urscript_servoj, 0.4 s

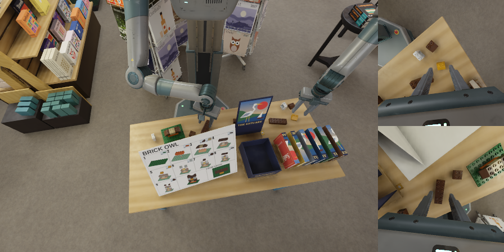R joints 35 10 -78 98 -144 96 99, 401 49 70, -1 -1 -100, -34 -94 1, 52. L joints 43 84 -104 105 -122 35 -154, 278 574 69, 0 0 -100, 21 98 0, 52. Torso joints 919. Base. Camera 863 59 910, -46 -10 -88, -12 99 -5
servoj([0.6043, 0.1679, -1.3621, 1.7025, -2.5096, 1.6671, 1.7311]) # right
rq_move(152) # right
servoj([0.7542, 1.4687, -1.8076, 1.8412, -2.1235, 0.6166, -2.6802]) # left
rq_move(152) # left
set_torso([0.919])
set_base([0.000, 0.000, 0.0000])

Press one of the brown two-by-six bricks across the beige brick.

servoj([0.6033, 0.1559, -1.3763, 1.6901, -2.5201, 1.6557, 1.7165]) # right
servoj([0.7541, 1.4686, -1.8076, 1.8405, -2.1227, 0.6160, -2.6807]) # left
set_base([0.000, 0.000, 0.0006])
